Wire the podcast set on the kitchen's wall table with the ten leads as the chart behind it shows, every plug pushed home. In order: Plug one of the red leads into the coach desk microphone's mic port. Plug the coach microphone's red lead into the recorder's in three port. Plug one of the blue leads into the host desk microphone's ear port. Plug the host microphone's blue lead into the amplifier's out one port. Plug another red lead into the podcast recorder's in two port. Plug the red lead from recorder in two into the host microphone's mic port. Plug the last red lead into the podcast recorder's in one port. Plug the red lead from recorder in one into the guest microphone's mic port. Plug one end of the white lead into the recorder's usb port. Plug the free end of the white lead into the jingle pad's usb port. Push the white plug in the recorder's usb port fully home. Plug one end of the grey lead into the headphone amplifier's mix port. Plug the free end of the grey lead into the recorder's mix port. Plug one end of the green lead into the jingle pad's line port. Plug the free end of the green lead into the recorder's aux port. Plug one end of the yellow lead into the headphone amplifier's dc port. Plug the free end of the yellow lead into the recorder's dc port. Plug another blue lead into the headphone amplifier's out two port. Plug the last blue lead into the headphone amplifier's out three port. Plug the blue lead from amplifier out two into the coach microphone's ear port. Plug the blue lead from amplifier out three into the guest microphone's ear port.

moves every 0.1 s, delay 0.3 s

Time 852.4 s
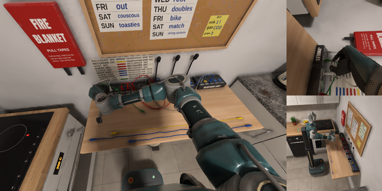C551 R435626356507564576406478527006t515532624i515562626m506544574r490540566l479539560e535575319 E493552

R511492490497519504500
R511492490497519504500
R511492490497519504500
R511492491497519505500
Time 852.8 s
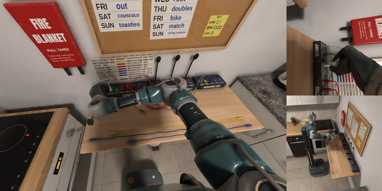C551 R441622352523569568421473554006t515532624i515562626m506544574r490540566l479539560e530579318 E493552

R512493491497519505500e488505496
R513493492497519505500
R515493493497519505500
R518495494497519505500
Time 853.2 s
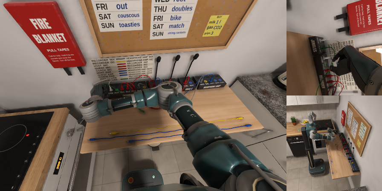C551 R447619348535574557440471574006t515532624i515562626m506544574r490540566l479539560e526582316 E493552

R522497496497518506500
R524499497497518507500
R525499497497518507500e508491505
R523499497497517507500e505457517
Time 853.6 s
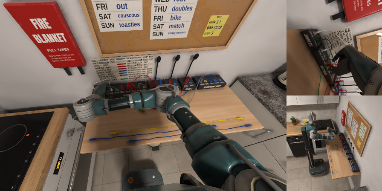C551 R453618346542579545461471587006t515532624i515562626m506544574r490540566l479539560e525584315 E493552

R524498498497517507500e506440521
R526498498497518507500e506449515
R527498497497519507500e508463509
R526498496496519508500e510471506
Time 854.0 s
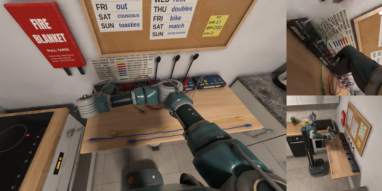C551 R464618345542586530489472595006t515532624i515562626m506544574r490540566l479539560e528573319 E493552

R527499496496518508500e516478505
R528502496496517508500e519488503
R531506494495516509500e527490503
R535511492493515510500e535489502
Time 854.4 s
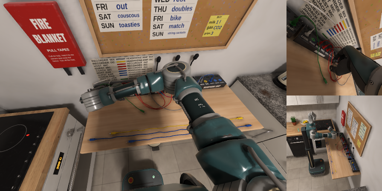C551 R475618343538591516518476596006t515532624i515562626m506544574r490540566l479539560e532561322 E493552

R538517490493513511500e538488500
R538520488493511512500e539483499
R533525488493509510500e531482498
R524526491494507507500e523496497
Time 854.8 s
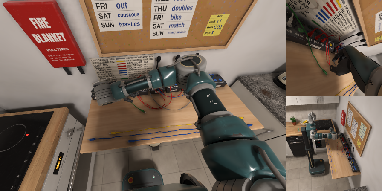C551 R489623340527596501540488591006t515532624i515562626m506544574r490540566l479539560e545557323 E493552

R512522496497504504500e512505498
R504519497
R500511499
hold
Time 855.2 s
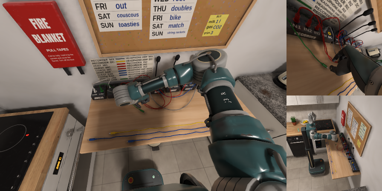C551 R499632336515598491550500587006t515532624i515562626m506544574r490540566l479539560e555553322 E493552

hold
hold
hold
R499506500500501500500
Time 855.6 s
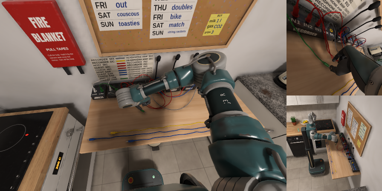C551 R499634336515599491550500587006t515532624i515562626m506544574r490540566l479539560e555554322 E493552

R498513500500502500500
R498519500500503500500
R498520500
R498518500500501500500
R499513499
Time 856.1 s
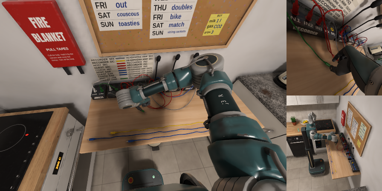C551 R499639336515598491552500585006t515532624i515562626m506544574r490540566l479539560e554557322 E493552

R499508499
R499505499
hold
hold
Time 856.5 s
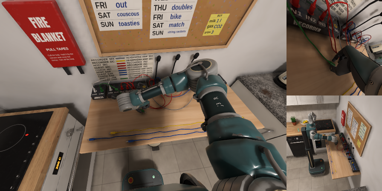C551 R499644337515598491553500585006t515532624i515562626m506544574r490540566l479539560e553561322 E493552

hold
Rt501505500i501494500
hold
Rt500505500i501494500
Rt500504500i501492499
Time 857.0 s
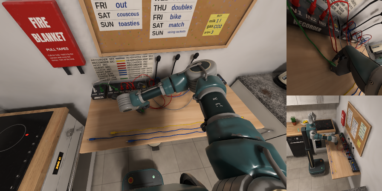C551 R499645337515599491553500585005t515533624i515562626m506544574r490540566l479539560e553562322 E493552

Rt500502499i501494498
Rt501506498i502491497m500500499r500500498l500501498
Rt501509497i502489496m500500497r500500497l501500497
hold
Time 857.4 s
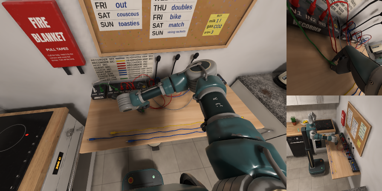C551 R499645337515599491553500585000t515536625i515559627m506544574r490540566l479539560e552562322 E493552

Rm500500497r500500497l501500497
Rm500500497r500500497
Rm500500497l500500497
Rm500500497r500500497l500500498
hold
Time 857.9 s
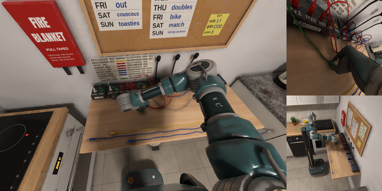C551 R499645337515599491553500585000t515536624i516558626m507544570r490540562l479539556e553562322 E493552

R499501498m500500497r500501497l500501498
R499500498
R499497498
R498492498m500500497r499501499l500501499
R496485498501497499500e499489501
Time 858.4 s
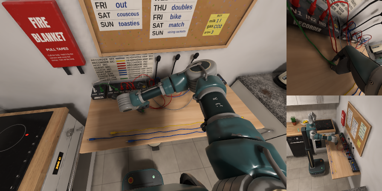C551 R499645337515599491553500585000t515536624i516558626m507544566r491540558l479540553e553562322 E493552

R491478497502493499500e497483502
R485473496503489500500m500501499r500501499l500501499e494481502
R480470496503486500500e494479502
R474472497503485500500
